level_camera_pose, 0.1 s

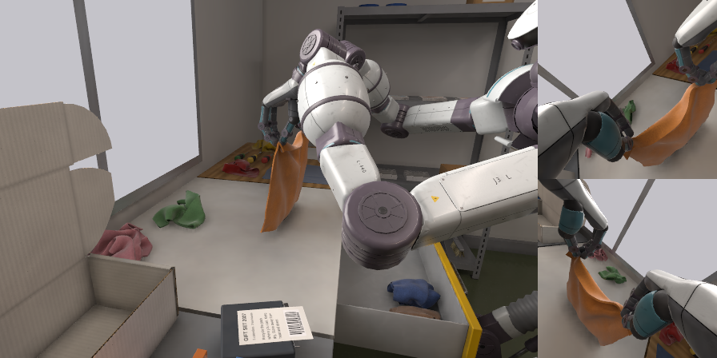R 126 184 1114, -3 100 0, -100 -3 -1, 0, tips 22 55 150, 30 66 153, 6 68 153. L 34 186 920, -1 100 1, 86 2 -52, 0, tips 22 -52 151, 30 -70 153, 6 -68 153. Base. Camera 1273, 0 31 95, 100 -1 0
R531546529497600500400497499000t500500500i500500500m500500500 L509547480499600501586502448000t500500500i500500500m500500500 B500500500

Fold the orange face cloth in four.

R532539527499600500400499502000t503517492i499487494m500495498 L516540476499600500590500457000t503481492i499514494m500504498
